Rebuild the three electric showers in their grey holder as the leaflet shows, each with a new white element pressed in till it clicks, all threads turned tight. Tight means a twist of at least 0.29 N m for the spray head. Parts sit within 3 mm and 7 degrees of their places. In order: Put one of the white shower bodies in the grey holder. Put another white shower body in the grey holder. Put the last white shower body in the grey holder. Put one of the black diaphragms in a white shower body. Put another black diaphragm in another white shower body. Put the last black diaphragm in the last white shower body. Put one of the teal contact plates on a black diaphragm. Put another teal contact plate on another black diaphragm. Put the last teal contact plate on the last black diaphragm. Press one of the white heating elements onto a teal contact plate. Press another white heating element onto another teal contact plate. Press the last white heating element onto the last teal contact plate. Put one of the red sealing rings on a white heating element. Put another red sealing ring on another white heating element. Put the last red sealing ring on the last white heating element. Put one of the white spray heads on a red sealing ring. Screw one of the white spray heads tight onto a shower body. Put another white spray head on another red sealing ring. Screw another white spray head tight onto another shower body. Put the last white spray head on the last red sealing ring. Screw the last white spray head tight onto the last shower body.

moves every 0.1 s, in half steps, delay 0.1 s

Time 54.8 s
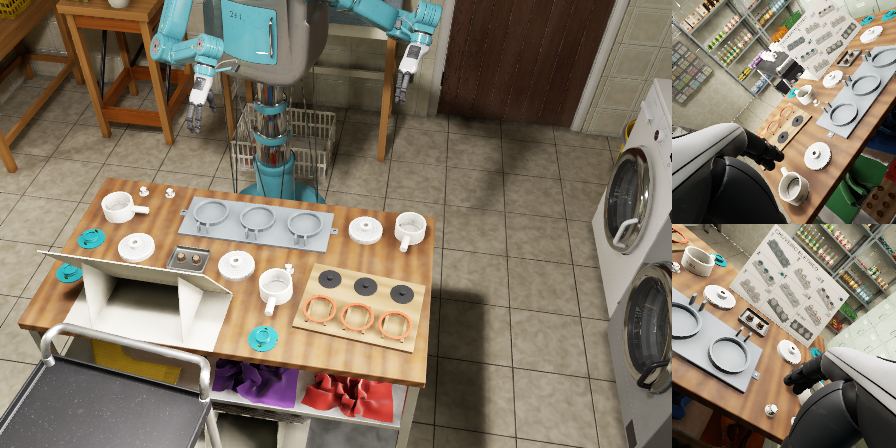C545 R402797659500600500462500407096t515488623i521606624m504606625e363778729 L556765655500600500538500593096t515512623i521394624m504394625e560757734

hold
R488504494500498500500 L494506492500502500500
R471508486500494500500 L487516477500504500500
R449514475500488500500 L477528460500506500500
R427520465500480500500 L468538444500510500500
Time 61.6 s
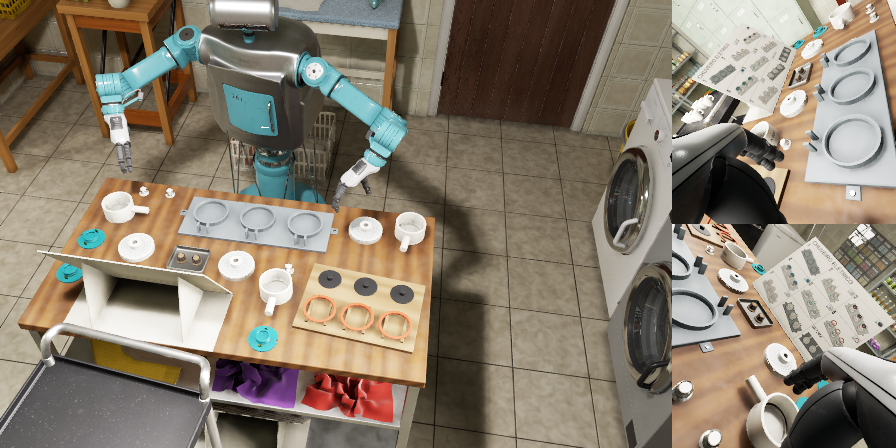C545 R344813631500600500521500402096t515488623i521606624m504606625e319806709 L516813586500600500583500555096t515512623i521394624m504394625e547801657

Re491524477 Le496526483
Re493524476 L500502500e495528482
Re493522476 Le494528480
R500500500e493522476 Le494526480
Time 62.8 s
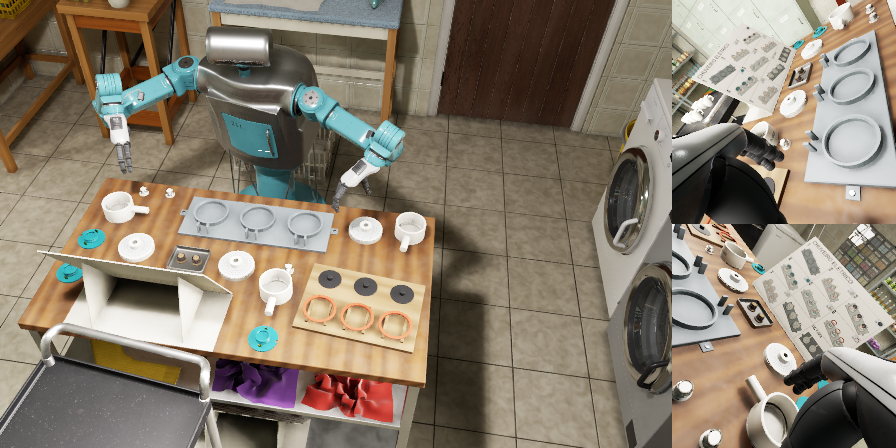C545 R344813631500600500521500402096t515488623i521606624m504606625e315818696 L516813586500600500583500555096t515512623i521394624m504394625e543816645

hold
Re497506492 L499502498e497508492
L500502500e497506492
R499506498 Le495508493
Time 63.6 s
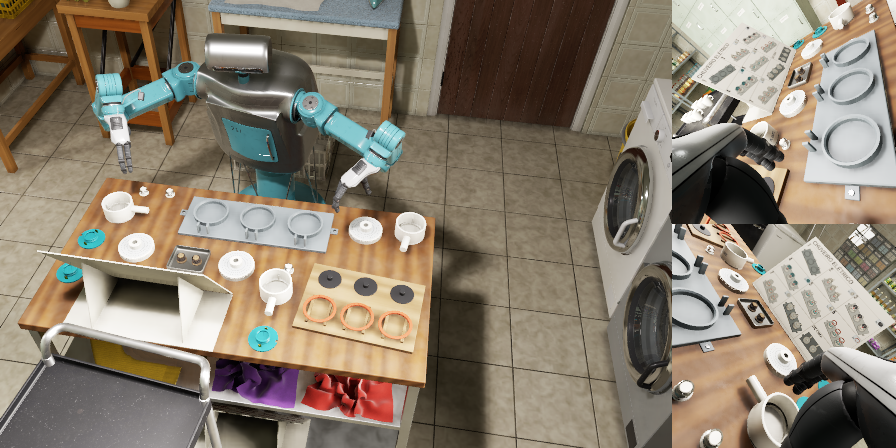C545 R344814631500600500521500402096t515488623i521606624m504606625e315820694 L516814586500600500583500555096t515512623i521394624m504394625e542818643

hold
R484502494500504500500e493494507 L512504499500494500500e516494516
R468502486500510500500e484484516 L524510500500486500500e531488534
R456500482500514500500e480474524 L536512502500478500500e543480551
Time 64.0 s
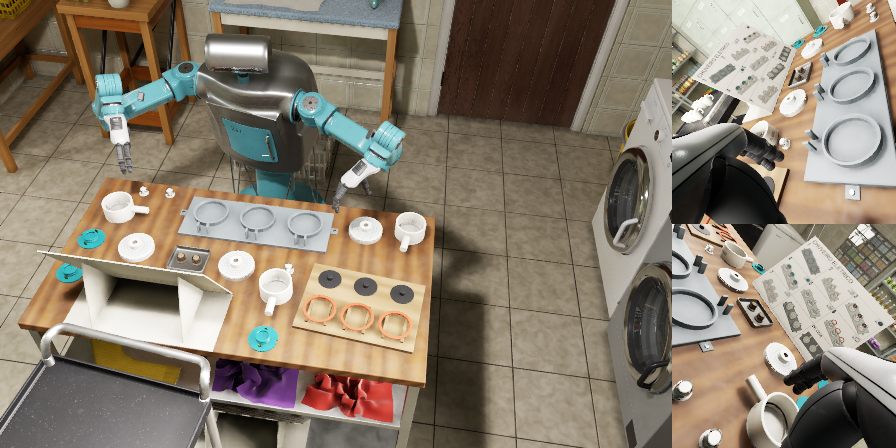C545 R342814630500600500519500402096t515488623i521606624m504606625e313818696 L518814586500600500582500558096t515512623i521394624m504394625e545817646

R449500479500518500500e485476520 L540514501500472500500e548468566
R453500481500516500500e492486513 L542514500500468500500e549446581
R465502485500512500500 L542514500500464500500e542432588
R481502494 L542514500498464501500e530432579
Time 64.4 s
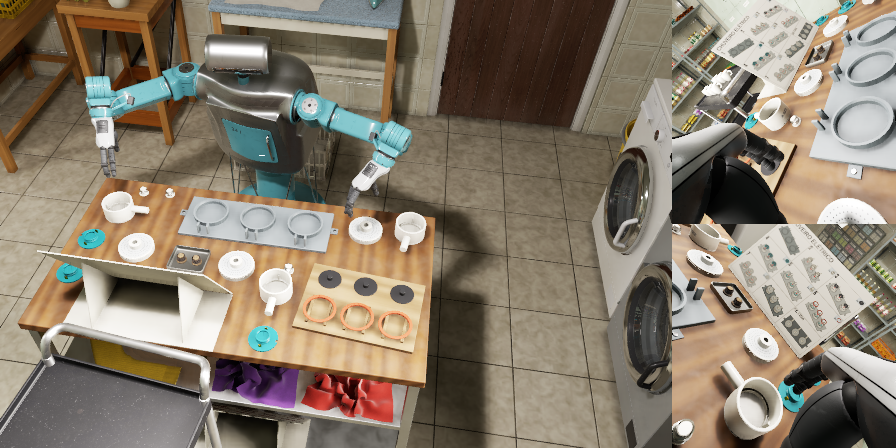C545 R334814626500600501509501400096t515488623i521606624m504606625e311814698 L525817586501600500570499571096t515512623i521394624m504394625e553810657

R493502497 L539514500498464501500e518448561
L539512500498464501500e511464548
L539512500500464500500e507468541
L537512501500464500500e505474535
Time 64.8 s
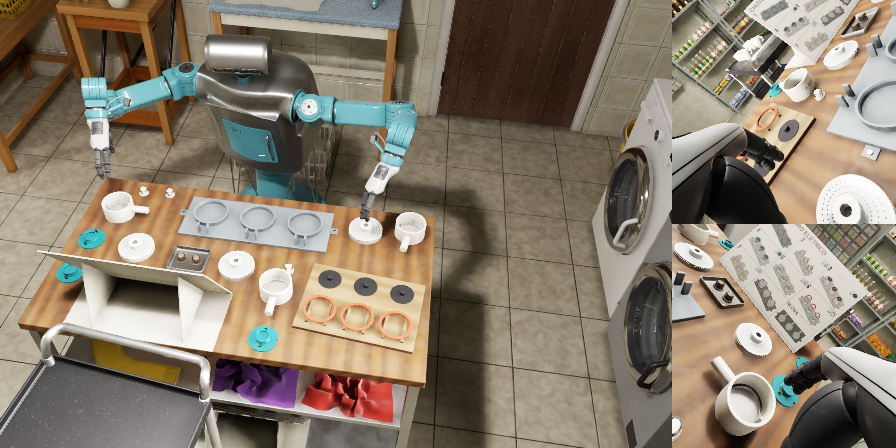C545 R331814625500600501506501400096t515488623i521606624m504606625e311814698 L534820586500600500549500587096t515512623i521394624m504394625e557799671

L536514502500464500500
L534512500500464500500
L536512499500464500500
L534514500500464500500
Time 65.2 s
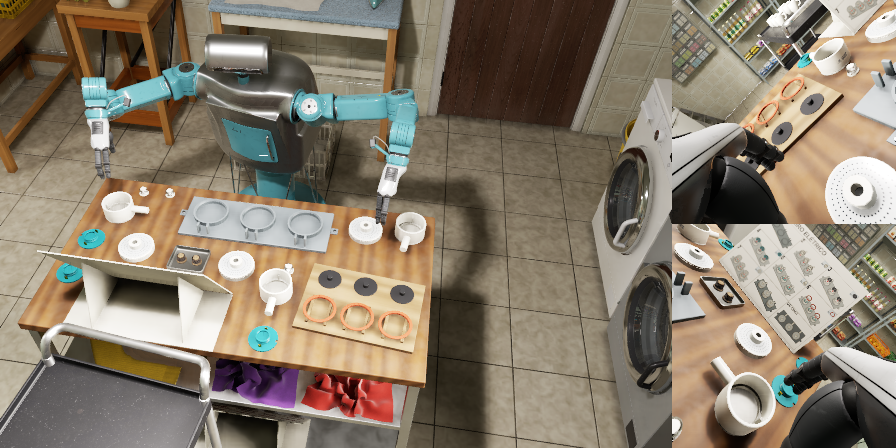C545 R331814625500600500506500400096t515488623i521606624m504606625e311814698 L542823587500600500521500598096t515512623i521394624m504394625e558793679

L536514502499464498500
L537514501499464498500
L539514500500464500500
L540518501500464500500
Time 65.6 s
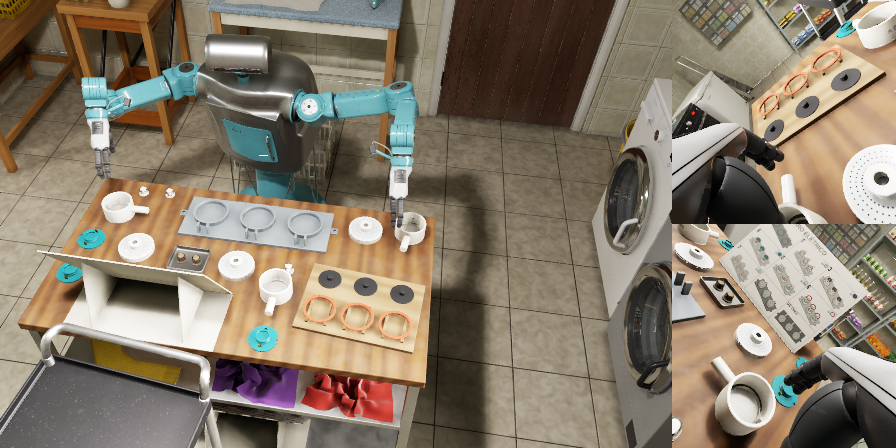C545 R331814625500600500506500400096t515488623i521606624m504606625e311814698 L550826587500600500494500600096t515512623i521394624m504394625e558790682

L542518500500464500500
L540520501500468500500
L537520501500472500500
L530520501499478498500
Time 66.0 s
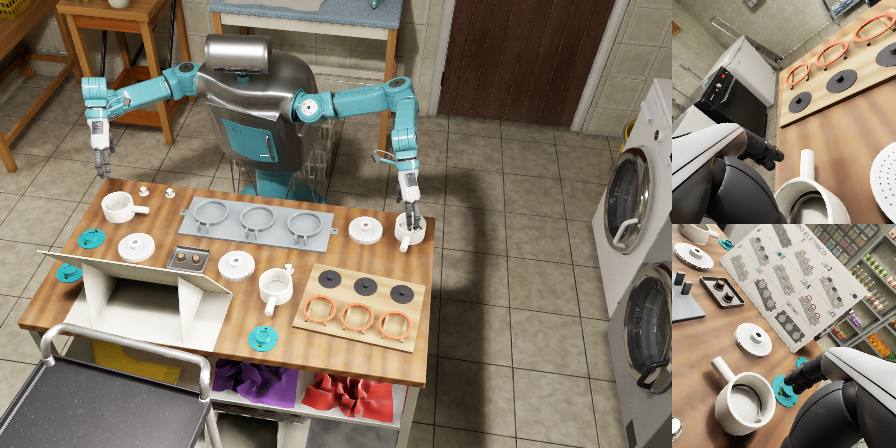C545 R331814625500600500506500400096t515488623i521606624m504606625e311814698 L559830587500600500469500595096t515512623i521394624m504394625e557788683

L520518501499484498500
L510512500500492500500
hold
hold
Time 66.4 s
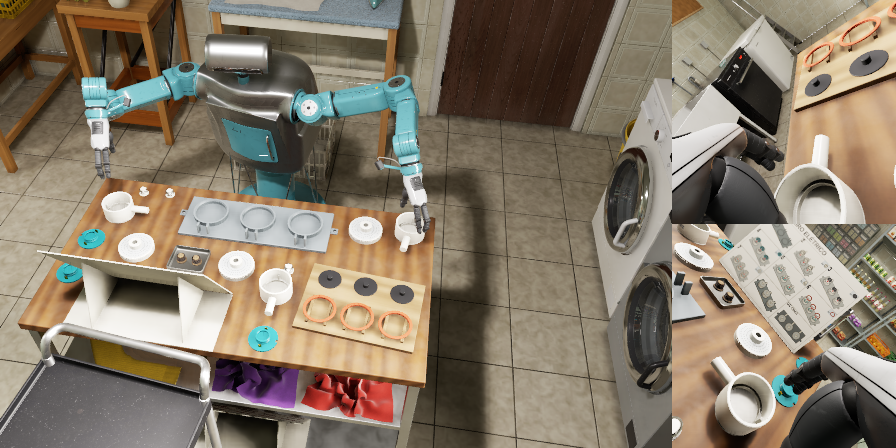C545 R331814625500600500506500400096t515488623i521606624m504606625e311814698 L563833587500600500460500592096t515512623i521394624m504394625e557788683

hold
L500514500
L500528500
L500534500
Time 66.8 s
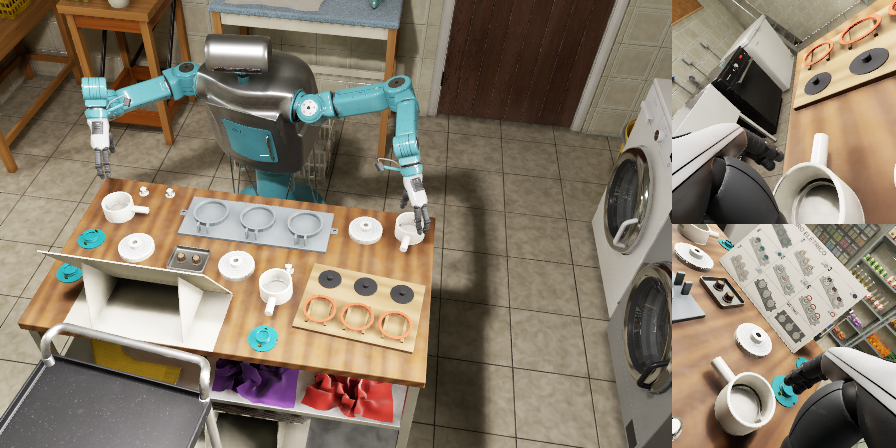C545 R331814625500600500506500400096t515488623i521606624m504606625e311814698 L563835587500600500460500592096t515512623i521394624m504394625e557788683

L500532500
L498526501
L500518500
L500510500
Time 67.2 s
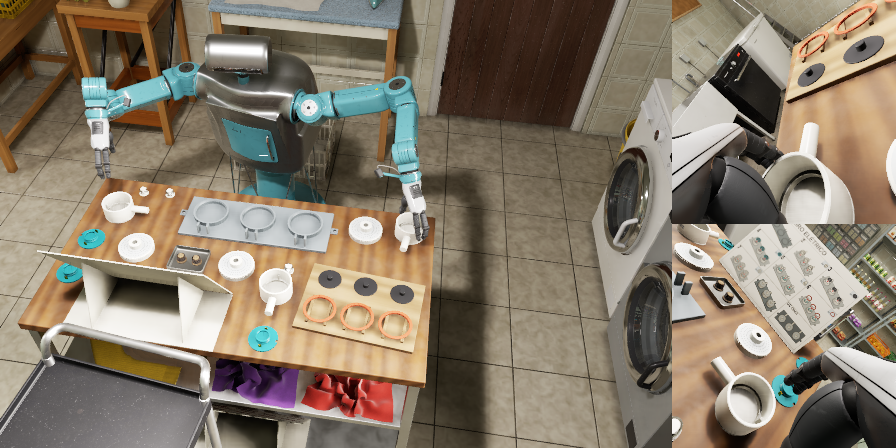C545 R331814625500600500506500400096t515488623i521606624m504606625e311814698 L563841587500600500460500592096t515512623i521394624m504394625e557789683

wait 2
Lt500498501i500502501m500503500
Lt500492501i500508501m500508500
Lt500494502i500507502m500501500
Lt500486503i500508502m500503501
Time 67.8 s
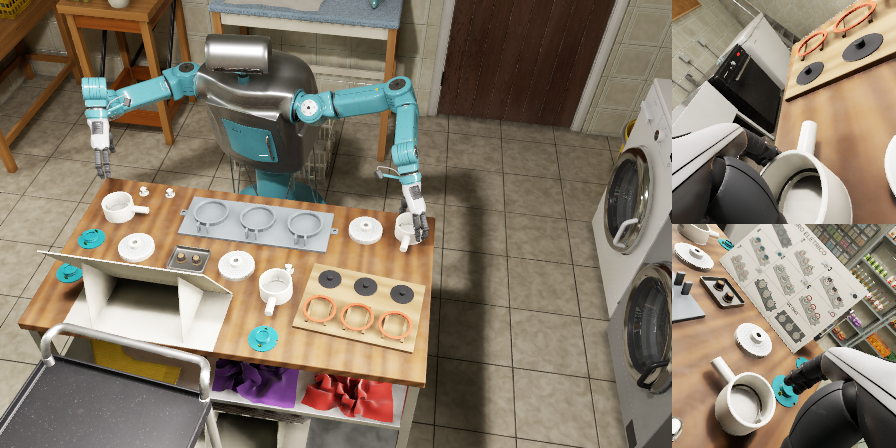C545 R331814625500600500506500400096t515488623i521606624m504606625e311814698 L562842587500600500460500592094t515508624i521399625m504399625e557789683

Lt500476503i499512503m500505501
Lt501471503i499516503m500508501
Lt501470503i499522504m500510500
Li499524504m500510500
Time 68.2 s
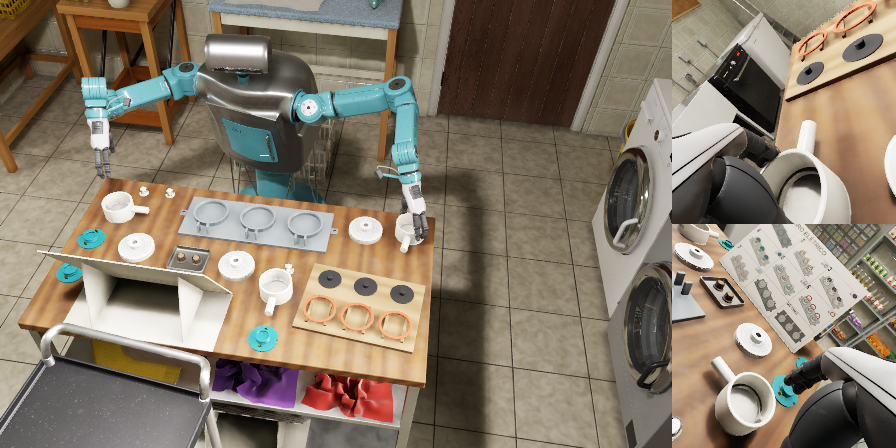C545 R331814625500600500506500400096t515488623i521606624m504606625e311814698 L563841587500600500460500592088t515502626i521397625m504401626e557789683

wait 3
L500500500
L500490500
L497476499
L484458501500498500500
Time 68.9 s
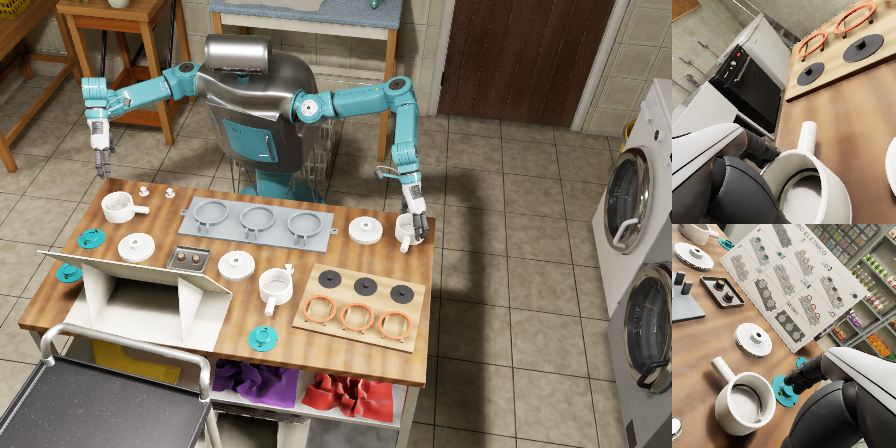C545 R331814625500600500506500400096t515488623i521606624m504606625e311814698 L562840587500600500460500592088t515504625i521399626m504402626e557788683

L468450503500496500500
L442456504500496500500
L416466505500496500500
L402476507500496500500
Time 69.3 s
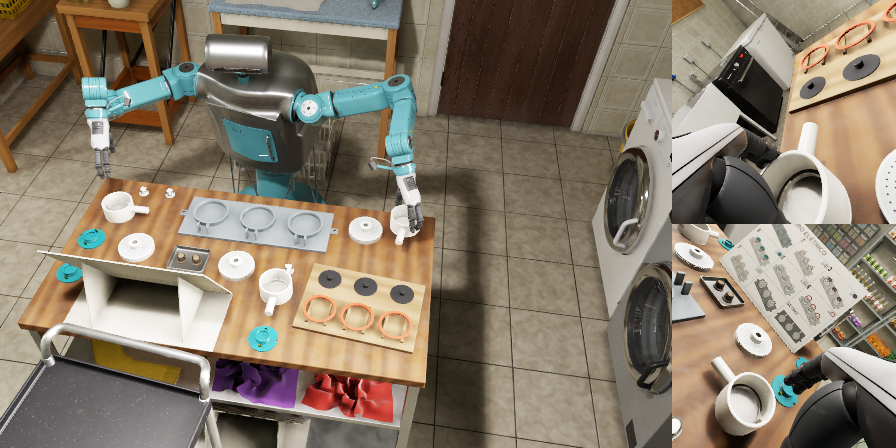C545 R331814625500600500506500400096t515488623i521606624m504606625e311814698 L553831588500600500458500591088t515504625i521399626m504402626e556785682

L400484506500494500500
L398494507500494500500
L395498507501494502500
L397498506501494502500
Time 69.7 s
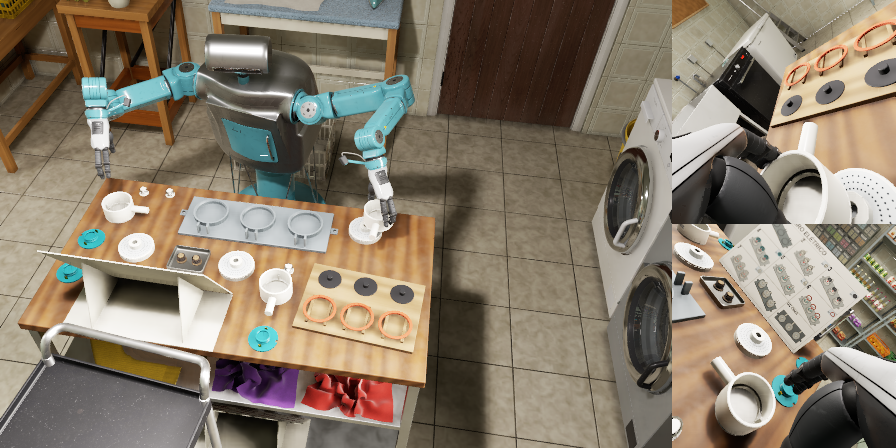C545 R331814625500600500506500400096t515488623i521606624m504606625e311814698 L532829589501600500454500589088t515504625i521399626m504402626e554784675

L397500506500494500500e476486448
L398500507500494500500e466466451
L398498507499496503500e452448455
L397498506499496503500e440438456
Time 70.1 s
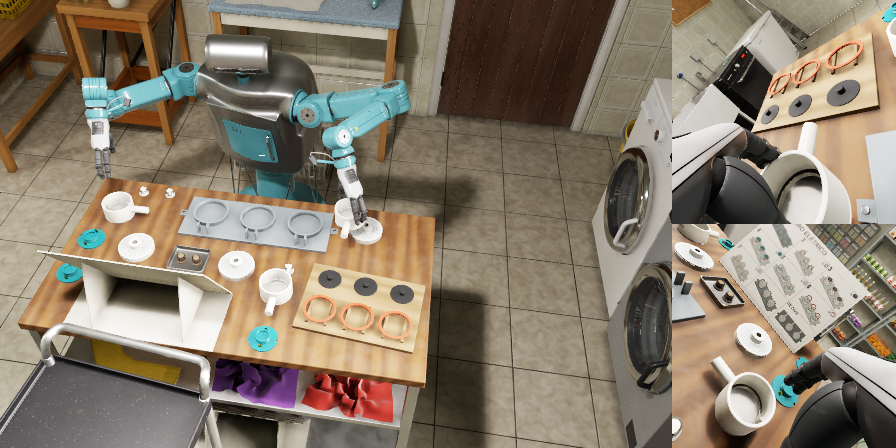C545 R331814625500600501506501400096t515488623i521606624m504606625e311814698 L513829591501600500450500587088t515504625i521399626m504402626e549781667

L397500506499496503500t502473502i498522503m501507500
L404504506501496502500
L416506505
L436510503498498501500
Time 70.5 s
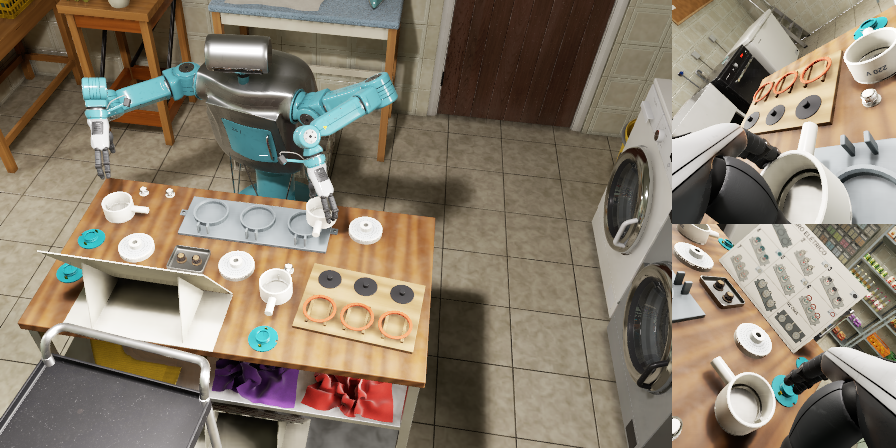C545 R331814625500600500506500400096t515488623i521606624m504606625e311814698 L489829592501600501447500585087t515504625i521400626m504403626e532765656

L458512502
L480508502
hold
hold
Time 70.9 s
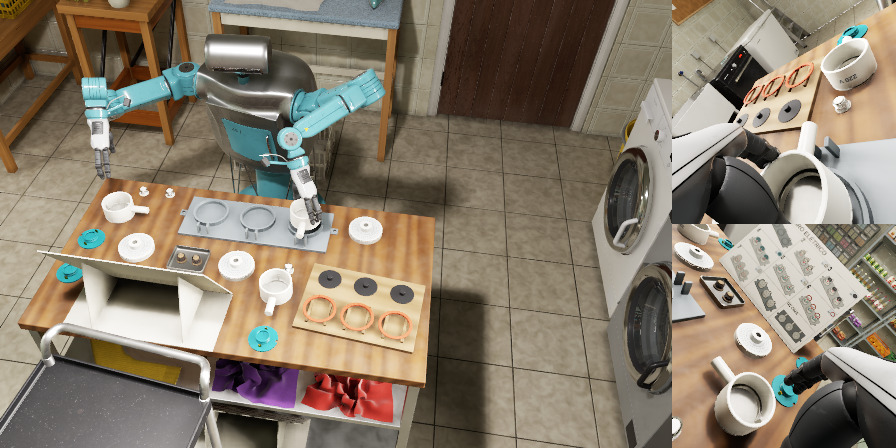C545 R331814625500600500506500400096t515488623i521606624m504606625e311814698 L482831592501600500446500584087t515504625i521400626m504403626e527763653

hold
L501508502
L501518502501502502500
L503524501
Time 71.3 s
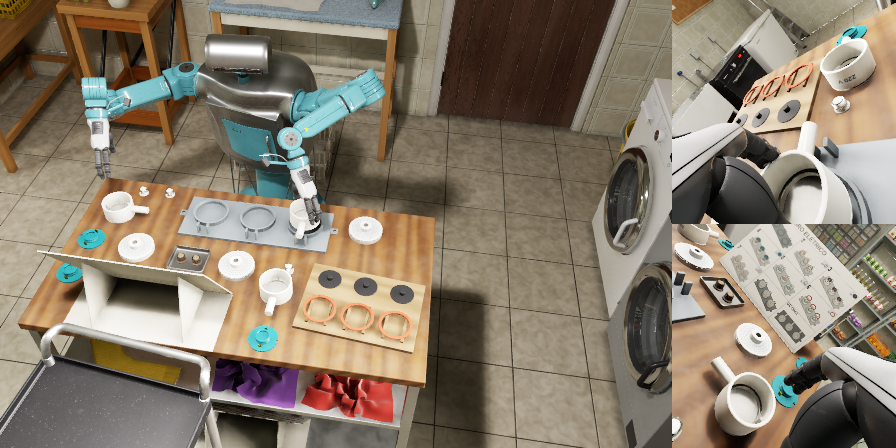C545 R331814625500600500506500400096t515488623i521606624m504606625e311814698 L482833593500600500446500584087t515504625i521400626m504403626e527764653

L503524501500500500500
L500524500
L500520500
L500512500
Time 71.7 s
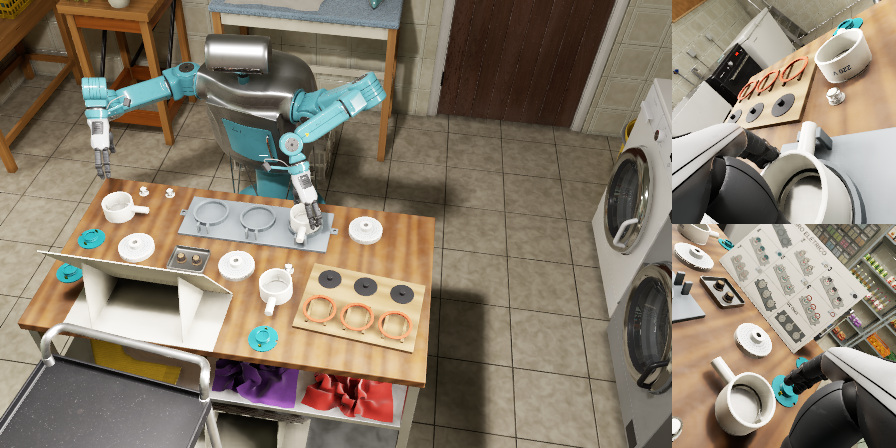C545 R331814625500600500506500400096t515488623i521606624m504606625e311814698 L482838593500600500447500585087t515504625i521400626m504403626e527765651

hold
hold
L500500500500500500500
hold
hold
